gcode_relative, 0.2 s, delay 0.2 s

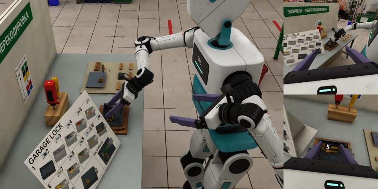R 533 -98 68, 65 -12 -75, -18 -98 0, 77. L 274 247 319, 53 -74 -41, -78 -62 13, 128. Base. Camera 573 1113 1043, -13 -80 -59, -99 16 0

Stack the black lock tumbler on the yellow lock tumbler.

T1 G91 G1 X0.2 Y0.3 Z-2.1 A0.0 B0.0 C-0.5 S66.9
